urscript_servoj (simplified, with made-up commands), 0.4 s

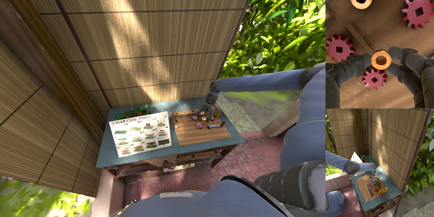R joints 92 62 -123 97 -60 -3 -102, 679 -543 66, 0 -1 -100, -69 -72 1, 24, tips 0 -24 176, 15 23 178, -15 22 178. Torso joints 871. Base. Head -13 46. Camera 135 -28 868, 68 -15 -72, -22 -98 -1
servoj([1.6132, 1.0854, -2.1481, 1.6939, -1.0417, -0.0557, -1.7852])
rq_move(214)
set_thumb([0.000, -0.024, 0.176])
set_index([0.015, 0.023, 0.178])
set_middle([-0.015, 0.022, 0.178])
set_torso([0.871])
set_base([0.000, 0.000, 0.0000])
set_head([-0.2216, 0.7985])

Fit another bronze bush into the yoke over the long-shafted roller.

servoj([1.6311, 0.9784, -2.1092, 1.7550, -1.0966, -0.0617, -1.6214])
rq_move(239)
set_thumb([0.000, -0.012, 0.172])
set_index([0.015, 0.014, 0.175])
set_middle([-0.015, 0.012, 0.175])
set_torso([0.873])
set_base([0.000, 0.000, -0.0004])
set_head([-0.2193, 0.7984])
